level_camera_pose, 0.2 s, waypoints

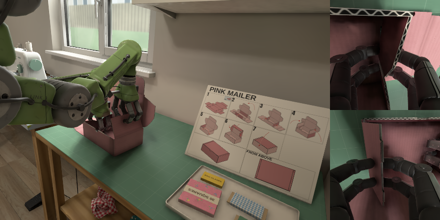R -130 301 692, -5 100 5, -78 -7 62, 3, tips 18 -22 130, 18 -3 129, -18 -4 129, -18 -23 129. L -270 403 803, -14 97 20, -76 -23 60, 0, tips 18 -1 138, 18 -15 139, -18 -16 141, -18 0 135. Base. Camera 417, 3 33 94, 100 -9 0
R467575423495600505422493562003t500500500i500500500m500500500r500500500 L432601451486597520424477560000t500500500i500500500m500500500r500500500 B500500500

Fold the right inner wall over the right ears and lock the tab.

R468574422478596518426472561010t500496500i500504500m500504500r500497500 L431604450484597519424475560000t500489492i500503501m500502502r500492495
